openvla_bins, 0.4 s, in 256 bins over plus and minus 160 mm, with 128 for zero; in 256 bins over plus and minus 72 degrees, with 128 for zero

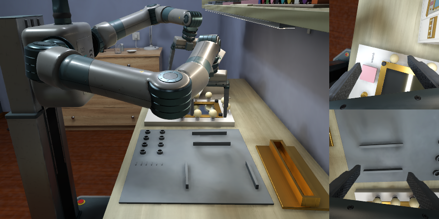R 167 12 1046, 7 88 47, -97 -5 25, 112. L 82 -203 1407, -19 83 52, 95 2 31, 112. Base. Camera 512, -3 -93 -36

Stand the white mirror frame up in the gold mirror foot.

114 102 193 143 53 95 224 159 164 129 128 50 111 222 128 128 128
